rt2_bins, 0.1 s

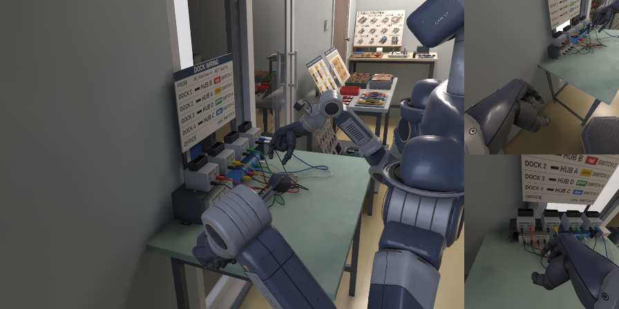R 486 -263 235, 21 41 -89, 89 -45 0, 25, tips 15 19 124, 15 76 125, 6 43 74, -10 40 66, -22 39 59. L 363 302 273, -15 -34 -93, -91 42 -1, 15, tips 15 -26 124, 15 -68 126, 6 -43 74, -10 -40 66, -21 -39 59. Base. Camera 115 797 714, 42 -83 -38, -90 -43 -6

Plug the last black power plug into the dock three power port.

0 116 124 132 127 130 150 188 128 128 128 128 128 128 128 128 128 128 128 128 128 128 128 128 128 128 128 128 128 217 128 128 128 128 128 128 128 128 128 128 128 128 128 128 128 128 128 128
